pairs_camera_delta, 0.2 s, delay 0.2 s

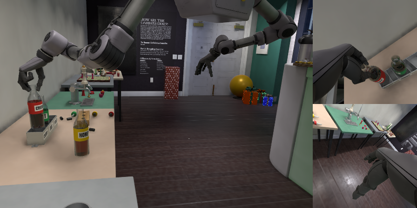R 302 -190 1440, -3 97 24, -63 -20 75, 96, tips 15 -12 123, 26 105 124, 5 106 125, -16 106 122, -40 102 103. L -524 -67 965, -3 97 23, 98 -1 19, 18, tips 15 -29 124, 22 -63 125, 5 -62 125, -12 -43 56, -28 -40 51. Base. Camera 1188, 3 -97 -24

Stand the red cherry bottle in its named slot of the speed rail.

R: position x=+0 y=+0 z=+0 | L: position x=-3 y=+43 z=+11 grip=-15 thumb thumb_x=+6 thumb_y=-40 thumb_z=-20 index index_x=-2 index_y=+23 index_z=-10 middle middle_x=+0 middle_y=+21 middle_z=-11 ring ring_x=+0 ring_y=+0 ring_z=+0 little little_x=+0 little_y=+0 little_z=+0 | base forward=+0 left=+0 turn_left=+0.0
